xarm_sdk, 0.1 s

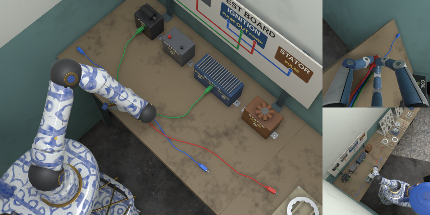R 462 47 36, 20 79 -58, 91 7 41, 5, tips 0 -14 145, 4 3 141, -9 9 145. Camera 6 -545 1550, 30 24 -92, 53 -85 -5
arm.set_servo_cartesian([461.7, 47.0, 35.6, 144.7, -45.0, 121.1])
arm.set_gripper_position(32)
arm.move_thumb(0.0, -14.2, 145.4)
arm.move_index(4.5, 2.6, 141.4)
arm.move_middle(-8.6, 9.2, 145.3)

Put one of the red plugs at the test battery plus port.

arm.set_servo_cartesian([461.7, 47.0, 46.3, 144.6, -45.0, 121.2])
arm.set_gripper_position(0)
arm.move_thumb(0.0, -6.8, 141.8)
arm.move_index(3.5, 2.6, 141.4)
arm.move_middle(-0.5, 0.2, 140.3)
